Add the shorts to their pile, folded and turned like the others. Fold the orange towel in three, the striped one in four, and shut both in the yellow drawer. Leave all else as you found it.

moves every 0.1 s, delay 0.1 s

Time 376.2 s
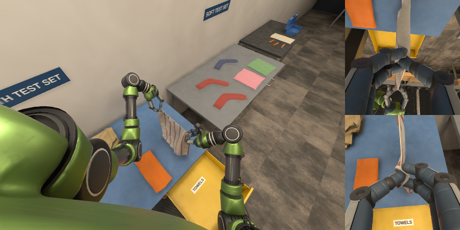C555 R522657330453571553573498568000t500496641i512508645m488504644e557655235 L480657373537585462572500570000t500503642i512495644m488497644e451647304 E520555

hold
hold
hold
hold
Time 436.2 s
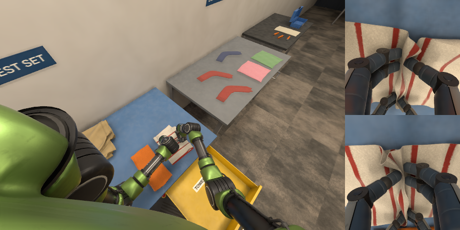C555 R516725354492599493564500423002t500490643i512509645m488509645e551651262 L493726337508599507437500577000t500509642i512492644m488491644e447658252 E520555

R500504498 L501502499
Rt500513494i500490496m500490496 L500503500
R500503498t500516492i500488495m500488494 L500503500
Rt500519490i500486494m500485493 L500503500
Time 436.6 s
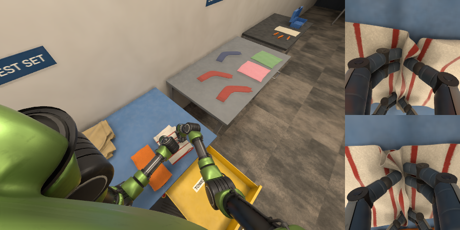C555 R516726355492599494564500423001t500491643i512509645m488509645e551651263 L494726337508599507437500577000t500509642i512492643m488491644e447658253 E520555

Rt500522488i500484493m500483492
Rt500524486i500481491m500481490
Rt500525485m500480490
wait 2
R500502499t500524486m500481490
R499502499i500482492m500481491 L499502500
R499502500t500519490i500486494m500485493
R498503501t500514493i500489496m500489495 L498502501
R498502501t500512494i500491497m500491496 L498502501t500479488i500515493m500516492
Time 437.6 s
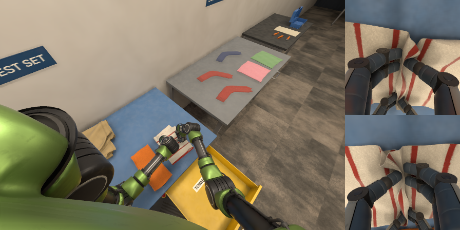C555 R516726355492599494564500423001t500491643i512509645m488509645e551651264 L494726337508599507437500577000t500509642i512493643m488491644e447658253 E520555

R498502501t500505498i500496499m500496498 L498502501t500480489i500515494m500515493
R498502501t500495501i500505501m500504500 L498502501t500484492i500511496m500512495
R497502501t500492502i500507502m500506501 L498502501t500487494i500509497m500510496
R497502501t500489502i500510502m500509501 L498502501t500489495i500508498m500508497
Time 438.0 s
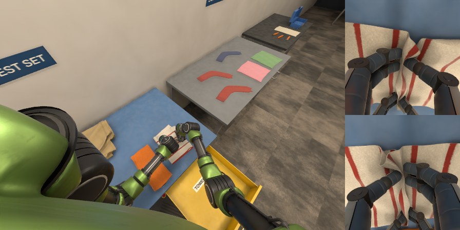C555 R515726356492599493564500423005t500489644i512510644m488511645e550650264 L493726338508599507437500577000t500509642i512492643m488491644e447658253 E520555

R497502501t500492502i500510503 L498502501t500496499i500502500m500503499
R498503501t500494501i500512503m500506501 L498502501t500505502i500494502m500495501
R498503501i500512502 L498502501t500508503i500491503m500493502
R498503500t500495500i500514502m500504500 L498502501t500511503i500489503m500491502
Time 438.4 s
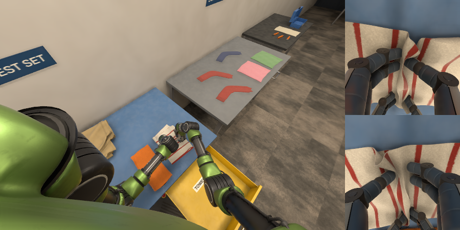C555 R514726357492599494564500423021t500480646i512516645m488519646e550650266 L493726338508599507437500577003t500511643i512491644m488489645e447658253 E520555

R498503500t500495500i500514502m500503500 L498503501t500510503i500488504
R499503500t500493500i500515502m500504500 L498503501t500511503i500486504
R499503500t500497500i500513502 L498503500t500510502i500487503
R499503499t500499500i500511502 L498503500t500509502i500487503
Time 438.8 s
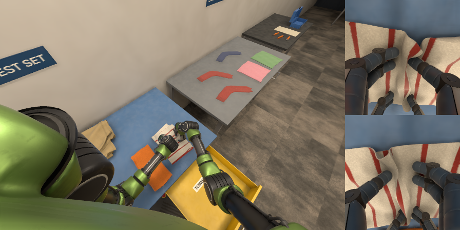C555 R514726358492599494564500423033t500474646i512525646m488523647e549649267 L492726339508599507437500577018t500519645i512485645m488482646e448658253 E520555

Rt500501500i500509503 Li500488503m500499500
Rt500504499i500502501m500497499 L499503499
Rt500509497i500495499m500493498 Lt500497499i500499501m500503499
Rt500513496i500490498m500489497 Lt500489496i500507499m500508498
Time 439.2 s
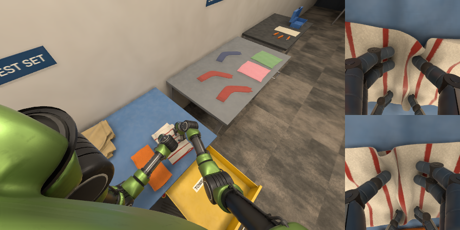C555 R513726358492599493564500423033t500475645i512527646m488523646e549649267 L492725339508599507437500577026t500524646i512479646m488481646e448658253 E520555

R500503498t500510497i500491499m500492498 L500503498t500482493i500512497m500513496
Rt500504499i500495500 Lt500482493i500513496m500512496
Rt500499501i500498501m500499501 Lt500491497i500508498m500507498
Rt500497502i500501502m500501501 Lt500499501i500502500m500501500
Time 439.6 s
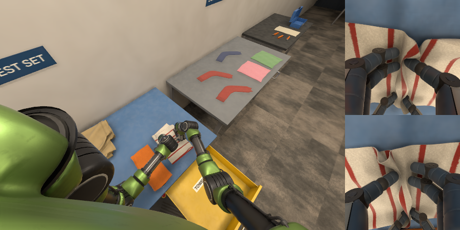C555 R513726358492599493564500423014t500486642i512519644m488514644e549649267 L492726339508599507437500577001t500508640i512490643m488491643e447658253 E520555

Rt500496502m500502502 Lt500502502i500499502m500500501
Ri500502502 Lt500503502i500498502m500499501
Rt500498501 Lt500504502m500499501
Rt500498501 Lt500504502i500497502m500498501
